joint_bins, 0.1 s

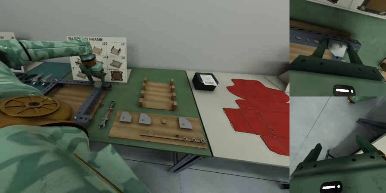R joints 41 122 -22 122 148 -99 47, 341 -457 207, 0 -1 -100, 0 100 -1, 110. L joints 69 105 -67 98 125 -93 -123, 343 610 69, 0 0 -100, 58 -82 0, 66. Torso joints 219. Base. Head 42 46. Camera 179 54 448, 51 47 -72, 67 -74 0

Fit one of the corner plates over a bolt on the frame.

129 128 127 128 128 128 128 255 128 129 133 129 132 122 132 168 128 128 128 128 128 128
